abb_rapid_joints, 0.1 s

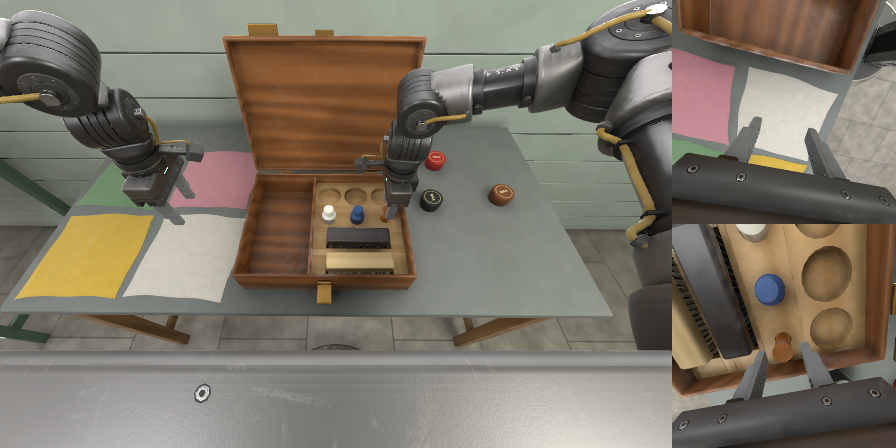R joints 100 17 -115 101 -66 5 83, 510 -136 110, 0 0 -100, 100 0 0, 44. L joints 119 47 -123 124 -70 10 73, 441 324 204, 0 0 -100, -100 1 0, 58. Torso joints 752. Base. Head 0 57. Camera 120 0 634, 54 0 -84, 0 -100 0
T_ROB_R: MoveAbsJ [99.6,16.6,-115.4,100.6,-66.1,4.7,83.2], vmax, fine, tool0;
T_ROB_R: g_MoveTo 43.6;
T_ROB_L: MoveAbsJ [119.4,46.5,-122.7,124.1,-70.3,10.2,73.2], vmax, fine, tool0;
T_ROB_L: g_MoveTo 58.3;
Set_torso [752.0];
Set_base [0.0,0.0,0.0];
Set_head [0.0,57.2];

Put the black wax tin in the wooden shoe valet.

T_ROB_R: MoveAbsJ [102.7,20.1,-115.5,100.0,-67.1,7.9,79.1], vmax, fine, tool0;
T_ROB_R: g_MoveTo 61.6;
T_ROB_L: MoveAbsJ [119.5,46.3,-122.6,124.0,-70.4,10.5,73.4], vmax, fine, tool0;
Set_torso [750.5];
